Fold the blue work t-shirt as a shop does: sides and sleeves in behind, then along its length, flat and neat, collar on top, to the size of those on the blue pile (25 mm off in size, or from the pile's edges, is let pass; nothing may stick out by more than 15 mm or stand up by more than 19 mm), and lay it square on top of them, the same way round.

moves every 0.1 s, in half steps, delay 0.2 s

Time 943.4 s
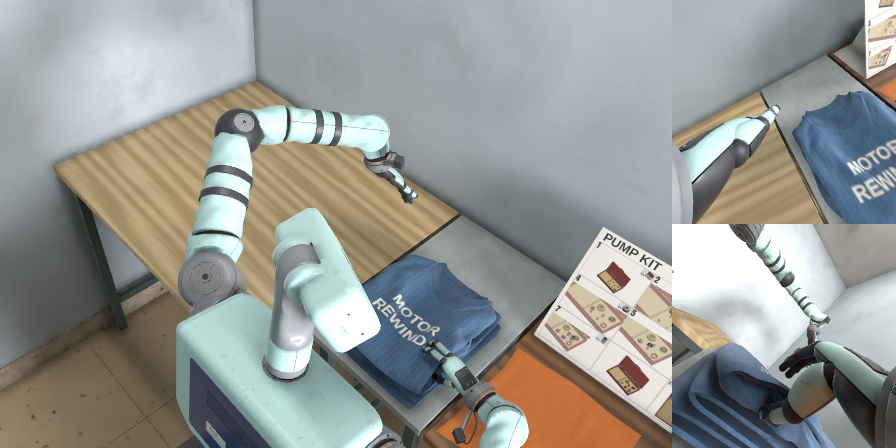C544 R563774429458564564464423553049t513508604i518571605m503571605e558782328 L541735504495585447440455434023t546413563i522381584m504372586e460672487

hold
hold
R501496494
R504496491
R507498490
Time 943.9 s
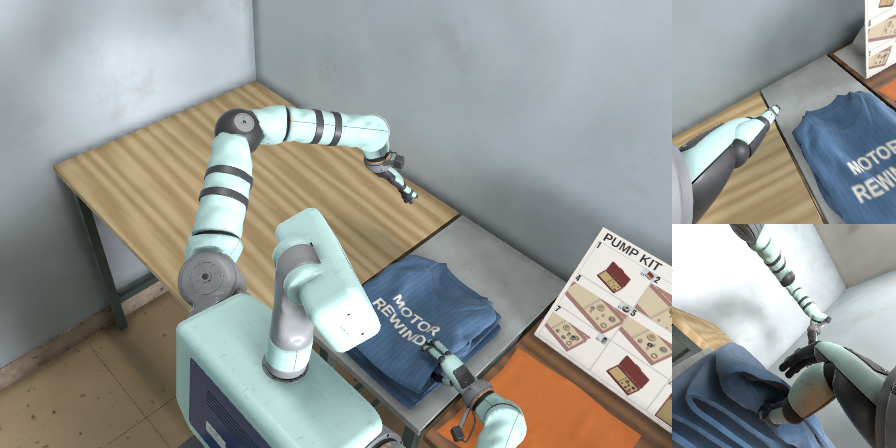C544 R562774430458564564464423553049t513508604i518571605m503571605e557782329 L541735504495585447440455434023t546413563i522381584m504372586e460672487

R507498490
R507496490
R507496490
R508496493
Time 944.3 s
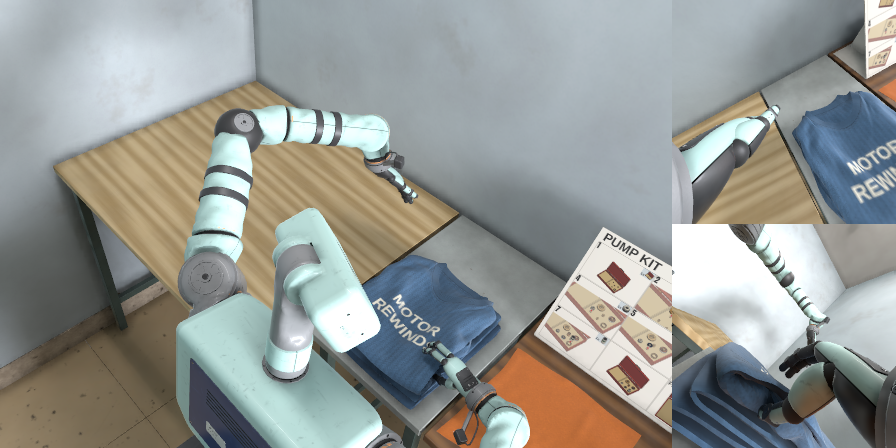C544 R564774428458564564464423553049t513508604i518571605m503571605e558782327 L541735504495585447440455434023t546413563i522381584m504372586e460672487

R508496493
R509494491
R509494491e501500503
R508494493
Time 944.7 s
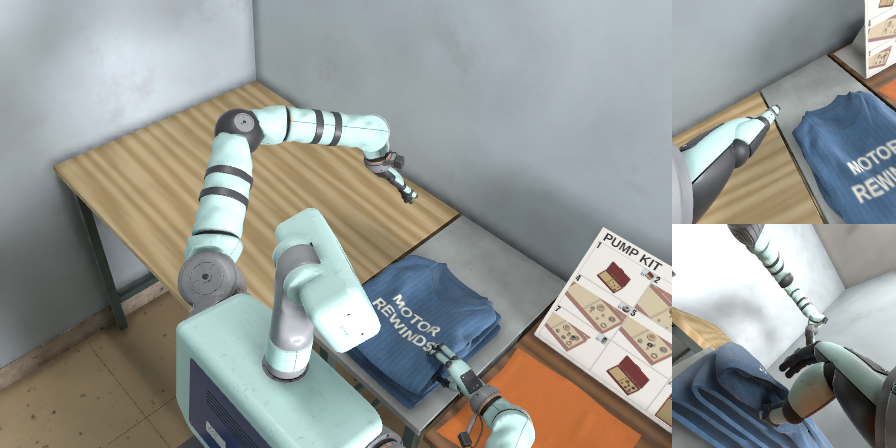C544 R565774426458564564464423553049t513508604i518571605m503571605e559781326 L541735504495585447440455434023t546413563i522381584m504372586e460672487

R505494494
R508494493
R508494493
R508494493
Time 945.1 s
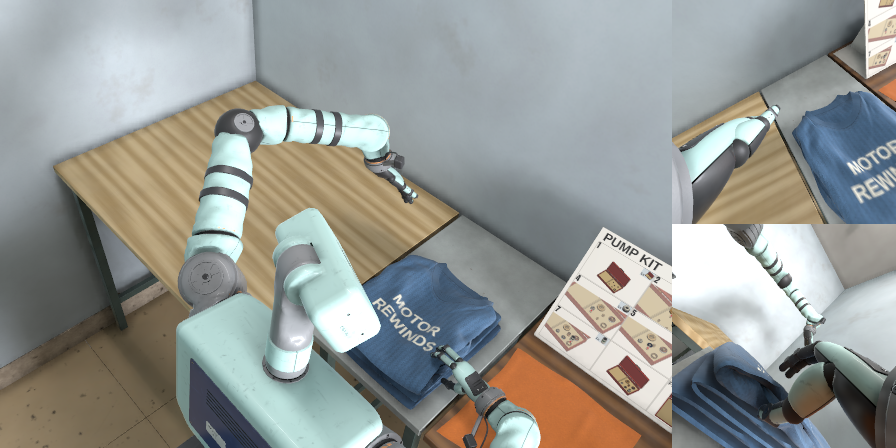C544 R568773425458564564464423553049t513508604i518571605m503571605e560781326 L541735504495585447440455434023t546413563i522381584m504372586e460672487

R507492495
R506490496
R505488498
R505488498
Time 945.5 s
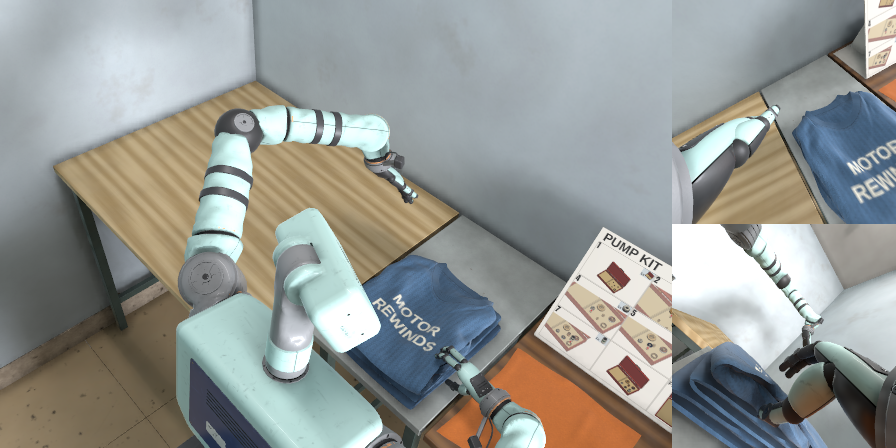C544 R570772424458564564464423553049t513508604i518571605m503571605e562780325 L541735504495585447440455434023t546413563i522381584m504372586e460672487

R506490496
R508490497
R507490499
R504492497
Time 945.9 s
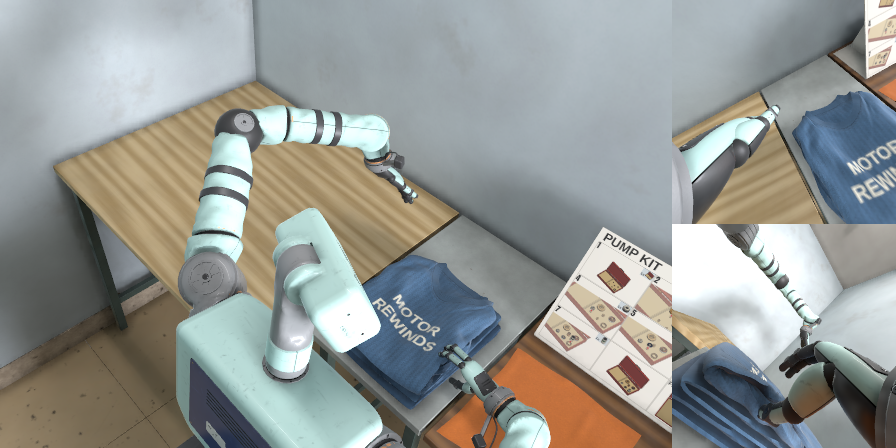C544 R571770424458564564464423553049t513508604i518571605m503571605e564779326 L541735504495585447440455434023t546413563i522381584m504372586e460672487

R501494498
hold
hold
hold
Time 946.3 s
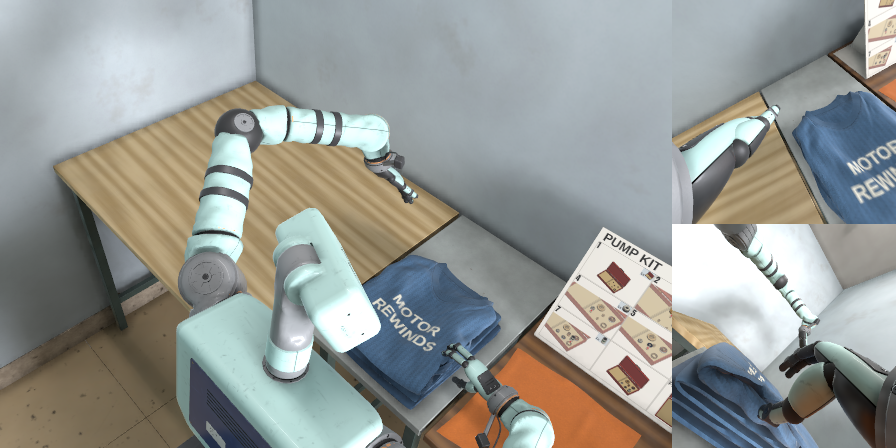C544 R572769424458564564464423553049t513508604i518571605m503571605e564779326 L541735504495585447440455434023t546413563i522381584m504372586e460672487

R499496497
R501494498498502499500t500498500i500502500m500502500
R504492500496504498500
R505488503496506498500t500497500i500502500m500502500
R505484503495508497500t500497500i500502500m500503500
R508482502493508496500i500502500
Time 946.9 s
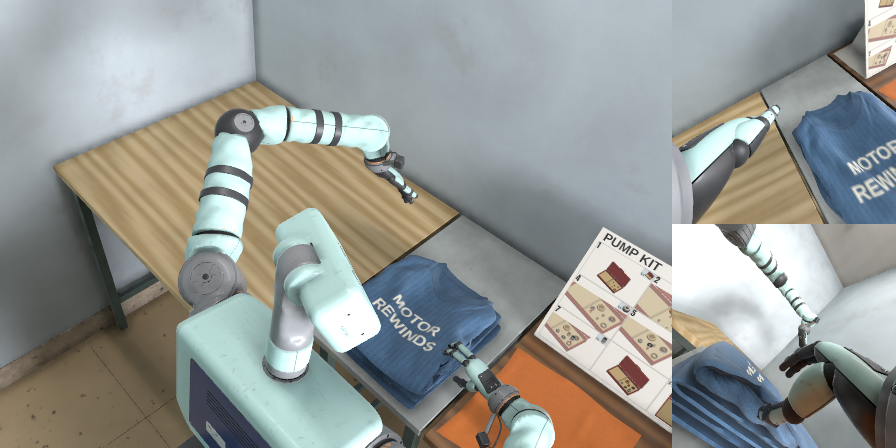C544 R573769424459565564465424555052t513507604i518572605m503572605e565779326 L541735504495585447440455434023t546413563i522381584m504372586e460672487

R510480503491510496500t500497500i500503500m500503500
R511478505491512496500
R513474506489514495500t500496500i500504500m500503500
R514474507487516494500t500497500i500502500
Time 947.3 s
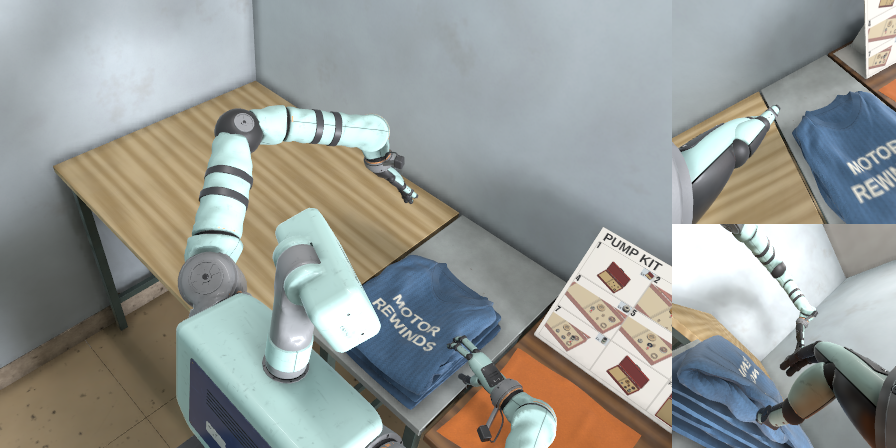C544 R575766425465570563467428561057t513505605i518574605m503575605e568777325 L541735504495585447440455434023t546413563i522381584m504372586e460672487

R513474509487518494500t500496500i500504500m500504500
R513474511485518495500
R510474512483520498500t500496500i500504500m500504500
R510474512479520501500
